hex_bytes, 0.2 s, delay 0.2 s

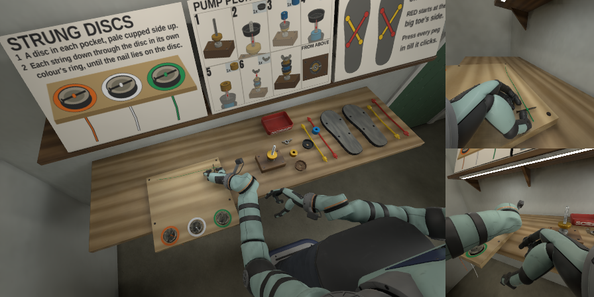R 142 739 230, -71 65 -28, -36 0 93, 39, tips 13 4 105, 12 75 105, 5 37 62. L -75 802 409, -17 64 75, 97 0 22, 6, tips 15 -26 90, 15 -53 92, 5 -36 62. Base. Camera 802, -4 84 54, 100 4 0

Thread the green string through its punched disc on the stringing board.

800800800800800800843800800800800800800800800800800800800800800800FE67F37E6800800827800800800800800800800
